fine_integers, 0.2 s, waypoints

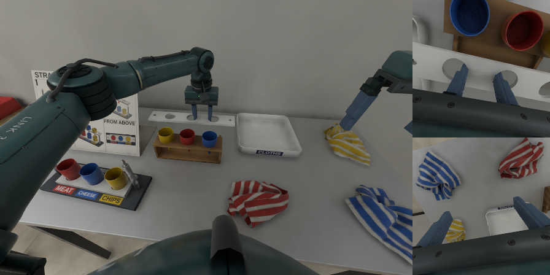R 375 -300 295, 0 0 -100, 0 100 0, 110. L 593 70 126, 0 -1 -100, 1 100 -1, 43. Base. Head 6 43. Camera 112 8 478, 73 7 -68, 10 -100 0
37529,-30008,29477,-1,-31413,-3,11000,59334,6952,12567,-192,-31413,125,4339,0,0,0,981,7502

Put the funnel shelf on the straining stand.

37527,-30006,29477,0,-31417,-3,11000,59340,6901,14292,-211,-31404,106,3751,-6,2,0,978,7504
